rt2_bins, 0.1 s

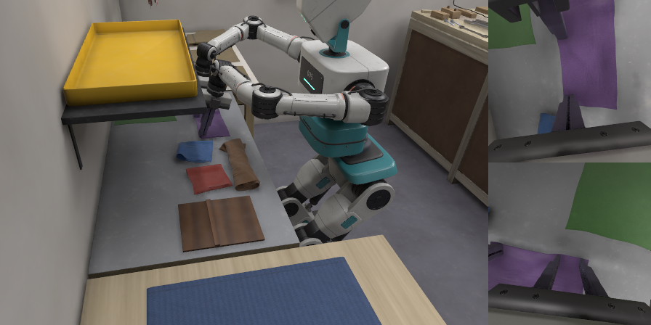R 521 -295 22, 22 1 -97, 7 -100 0, 48. L 513 -120 22, 31 -2 -95, -95 -7 -30, 3. Base. Camera 657 1172 756, -19 -80 -56, -97 22 1

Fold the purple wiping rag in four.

0 128 128 132 128 128 128 154 127 129 132 128 128 128 242 128 128 128
